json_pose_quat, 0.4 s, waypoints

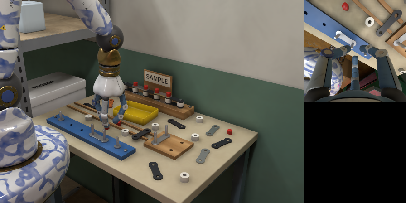R 348 -53 86, -2 7 -100, 5 -100 -7, 26, tips 0 -21 146, 18 11 147, -18 10 147. Base. Camera -257 -718 536, 71 58 -40, 63 -77 0
{"arm": {"position": [0.348, -0.053, 0.086], "rotation": [0.036, -0.999, -0.027, 0.011], "gripper": 0.026, "thumb": [0.000, -0.021, 0.146], "index": [0.018, 0.011, 0.147], "middle": [-0.018, 0.010, 0.147]}, "base": [0.000, 0.000, 0.000]}

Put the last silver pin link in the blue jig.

{"arm": {"position": [0.385, -0.085, 0.097], "rotation": [0.032, -0.967, -0.254, 0.008], "index": [0.018, 0.010, 0.146], "middle": [-0.017, 0.009, 0.147]}}
